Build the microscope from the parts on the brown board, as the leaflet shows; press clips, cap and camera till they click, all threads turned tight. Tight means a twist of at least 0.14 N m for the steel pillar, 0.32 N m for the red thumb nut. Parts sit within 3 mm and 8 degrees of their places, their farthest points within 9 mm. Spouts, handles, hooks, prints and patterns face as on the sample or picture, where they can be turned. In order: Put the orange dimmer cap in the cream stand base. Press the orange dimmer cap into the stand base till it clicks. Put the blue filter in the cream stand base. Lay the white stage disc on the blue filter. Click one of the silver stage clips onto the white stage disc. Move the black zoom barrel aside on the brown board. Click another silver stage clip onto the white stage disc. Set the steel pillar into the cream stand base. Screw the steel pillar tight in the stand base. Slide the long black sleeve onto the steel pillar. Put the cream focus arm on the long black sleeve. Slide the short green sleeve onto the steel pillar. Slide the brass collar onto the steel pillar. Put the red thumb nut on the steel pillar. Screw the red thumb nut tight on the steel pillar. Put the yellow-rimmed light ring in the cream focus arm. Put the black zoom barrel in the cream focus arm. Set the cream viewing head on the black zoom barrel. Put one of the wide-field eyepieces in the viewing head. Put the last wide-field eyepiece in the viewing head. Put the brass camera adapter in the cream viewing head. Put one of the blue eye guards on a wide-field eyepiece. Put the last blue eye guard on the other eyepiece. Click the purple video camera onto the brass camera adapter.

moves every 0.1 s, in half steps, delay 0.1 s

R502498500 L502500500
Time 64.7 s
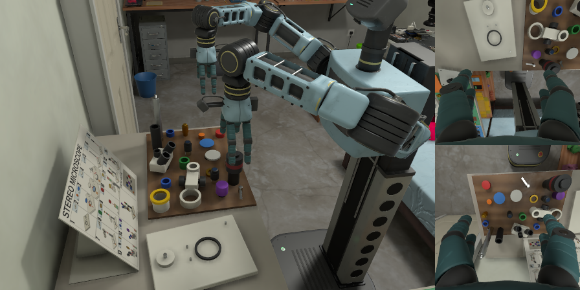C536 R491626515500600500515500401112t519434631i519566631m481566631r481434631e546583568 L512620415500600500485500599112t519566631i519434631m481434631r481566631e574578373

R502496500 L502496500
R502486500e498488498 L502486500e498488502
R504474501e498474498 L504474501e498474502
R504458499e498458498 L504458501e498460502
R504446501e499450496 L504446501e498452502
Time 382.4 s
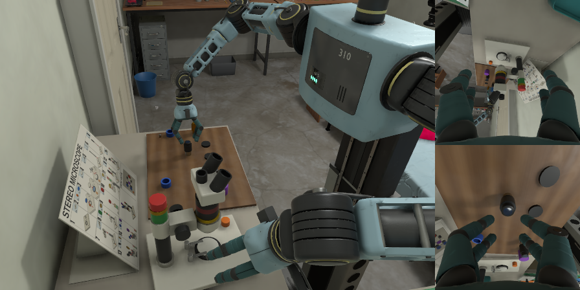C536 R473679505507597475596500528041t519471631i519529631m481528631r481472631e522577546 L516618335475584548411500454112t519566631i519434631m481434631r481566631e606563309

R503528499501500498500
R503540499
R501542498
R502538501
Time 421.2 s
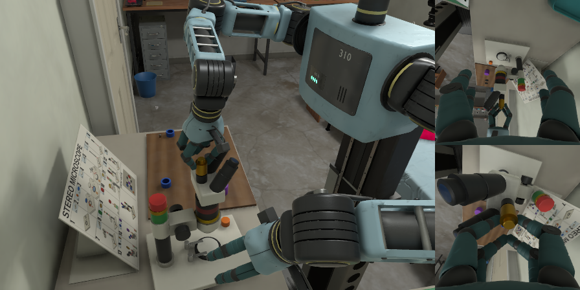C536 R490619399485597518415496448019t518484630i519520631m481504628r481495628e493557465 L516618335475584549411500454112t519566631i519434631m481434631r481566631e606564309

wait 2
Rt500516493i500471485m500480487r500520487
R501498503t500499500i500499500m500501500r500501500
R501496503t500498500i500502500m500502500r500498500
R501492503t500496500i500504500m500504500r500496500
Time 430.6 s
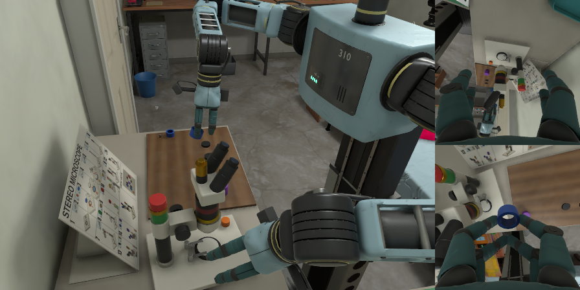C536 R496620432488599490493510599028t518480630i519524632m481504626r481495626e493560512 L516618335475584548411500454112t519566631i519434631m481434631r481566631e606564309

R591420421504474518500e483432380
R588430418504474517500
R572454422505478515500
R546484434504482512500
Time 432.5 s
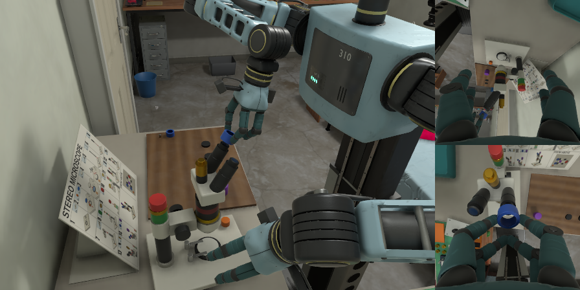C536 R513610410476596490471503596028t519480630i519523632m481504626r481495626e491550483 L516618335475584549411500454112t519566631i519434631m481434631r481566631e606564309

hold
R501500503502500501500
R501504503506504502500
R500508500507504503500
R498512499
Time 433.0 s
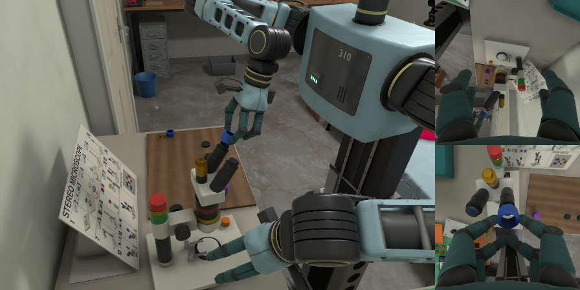C536 R513611410475597493473500596028t519480630i519523632m481504626r481495626e491549481 L516618335475584548411500454112t519566631i519434631m481434631r481566631e606564309

R496512499
R495512502
R495512502
R493512502
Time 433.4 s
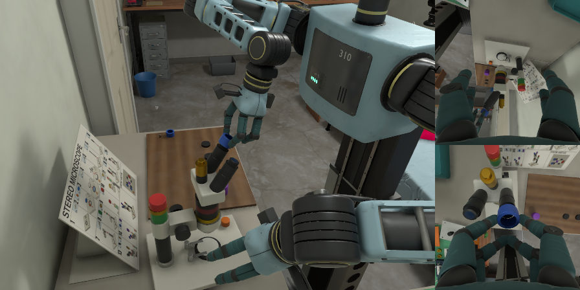C536 R512613409474596494473499596028t519480630i519523632m481504626r481495626e491550480 L516618335475584549411500454112t519566631i519434631m481434631r481566631e606564309

R494512500
R494512500
R494512500t499531484i501450463
R493512502
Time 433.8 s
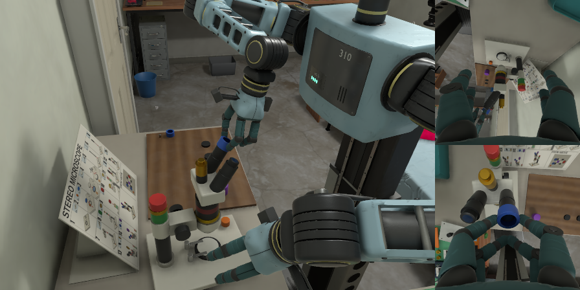C536 R511615409474596494473499596028t519480630i519523632m481504626r481495626e491551480 L516618335475584549411500454112t519566631i519434631m481434631r481566631e606564309

hold
R495510502
hold
R499500502
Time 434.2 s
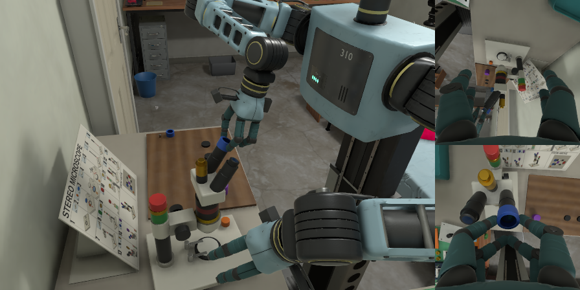C536 R511615409474596494473499596027t518480630i519523631m481504626r481495626e491551480 L516618335475584548411500454112t519566631i519434631m481434631r481566631e606564309

hold
R499502502
hold
hold
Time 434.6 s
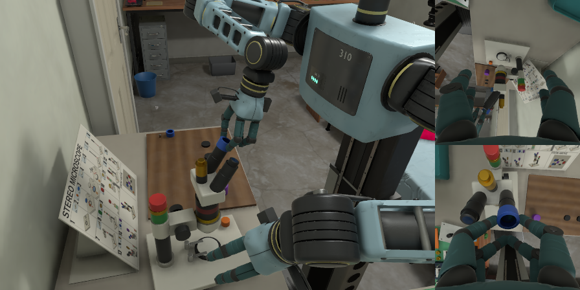C536 R511615409474596494473499596028t518480630i519523631m481504626r481495626e491551480 L516618335475584549411500454112t519566631i519434631m481434631r481566631e606564309

hold
R501500503t500519494i501467485m500482489r500518489
R503498503t500502499i500497499m500498499r500502499
Rt500498500i500502500m500502500r500498500
Rt500496500i500504500m500504500r500496500
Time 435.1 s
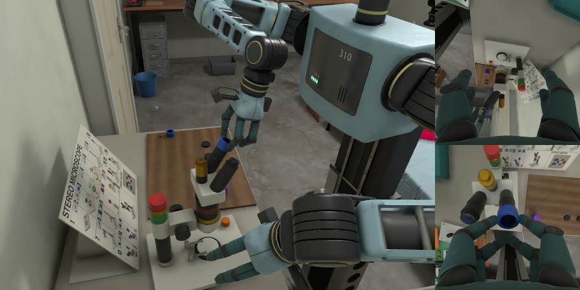C536 R511614409474596494473499596032t518478630i519525632m481506627r481493626e491551480 L516618335475584549411500454112t519566631i519434631m481434631r481566631e606564309

Rt500491500i500508500m500514502r500486502
R505496504t500489500i500508499m500518503r500483503
R509486505t500495501i500503500m500518504r500483504
R514476507t501500501i500499500m500512503r500488503
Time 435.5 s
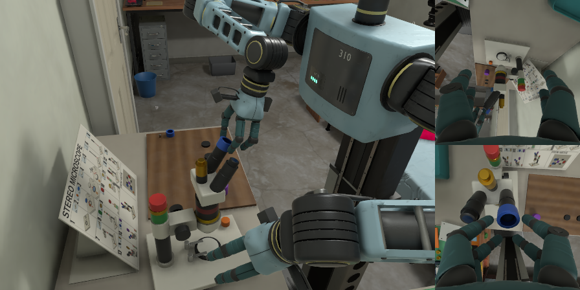C536 R511614409474596494473499596048t518468631i519532631m481522629r481478629e491551480 L516618335475584549411500454112t519566631i519434631m481434631r481566631e606564309

R518470509i500498500m500508502r500492502
R518472509
R512480507
hold
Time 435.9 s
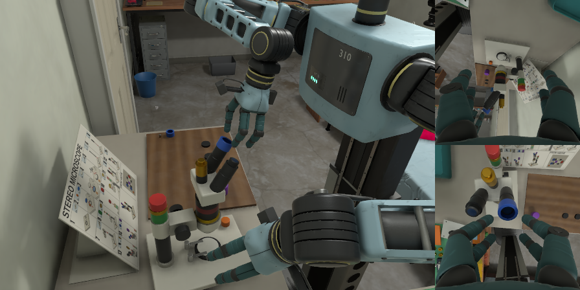C536 R514609410474596494473499596044t519470631i519531631m481529631r481471631e492549480 L516618335475584549411500454112t519566631i519434631m481434631r481566631e606564309

R503496503r500499500
hold
hold
R497474507496508499500t500499500m500501500r500499500
R488454515492518499500
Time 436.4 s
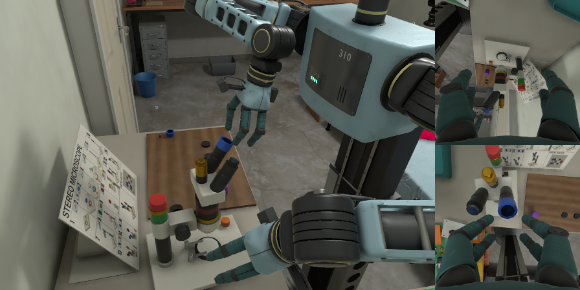C536 R514608410474596494474499597044t519470631i519531631m481529631r481470631e492548481 L516618335475584549411500454112t519566631i519434631m481434631r481566631e606564309

R459448540487534500500
R431464564483548500500
R409494583479556499500
R400524591477560498500
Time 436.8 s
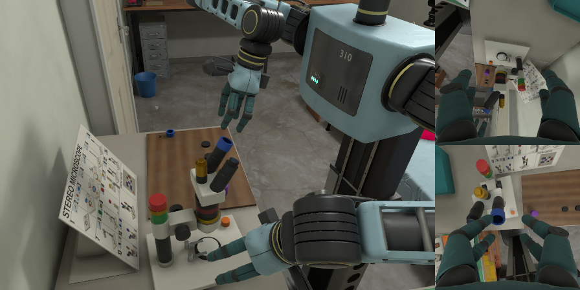C536 R505602418473596491497509600045t519470631i519531631m481530631r481470631e492548495 L516618335475584549411500454112t519566631i519434631m481434631r481566631e606564309

R399548593477560498500
R403560590477560498500
R405568588477560498500
R410570588478560496500e543548603
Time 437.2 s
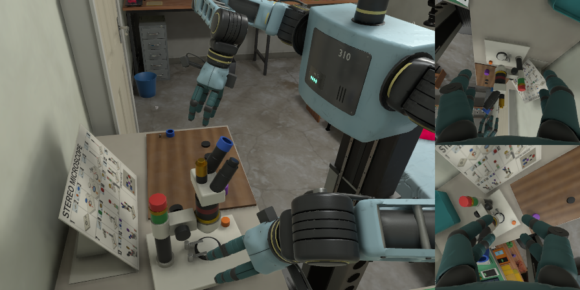C536 R487610433472595487532522592045t519470631i519531631m481530631r481470631e496557516 L516618335475584549411500454112t519566631i519434631m481434631r481566631e606564309

R411572590476560495500e550546595
R414572594476560495500e554544589
R418574600476560495500e559542582
R423574604476560495500e561534570
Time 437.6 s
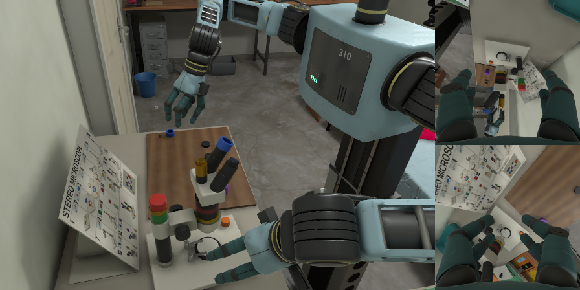C536 R472622448470594484562532572045t519469631i519531631m481530631r481470631e505565532 L516618335475584549411500454112t519566631i519434631m481434631r481566631e606564309

R430574606474560495500
R436574608474560495500
R443574613475558493500
R450574618475558493500
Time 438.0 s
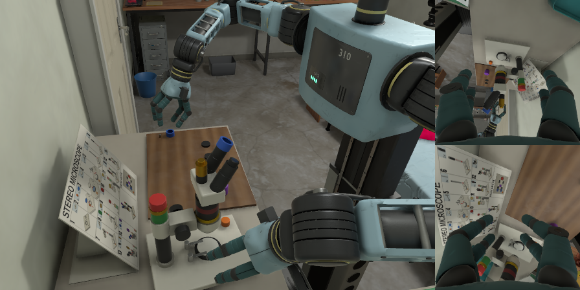C536 R461635466468593480583537541045t519469631i519531631m481530631r481470631e516570542 L516618335475584549411500454112t519566631i519434631m481434631r481566631e606564309

R455574620473558492500
R463574621473558492500
R471572624474558490500
R477570626474558490500
